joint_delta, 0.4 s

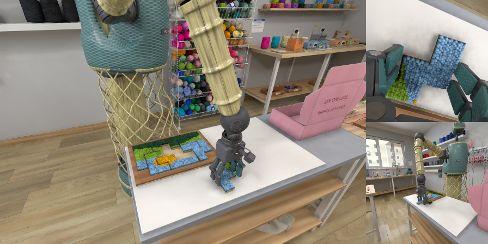R joints 112 31 6 95 129 22 59, 701 -443 34, 1 0 -100, -61 -79 0, 78. Torso joints 761. Camera 774 -937 537, -38 77 -51, 90 44 -1

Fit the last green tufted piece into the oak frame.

R516504498510499508499488
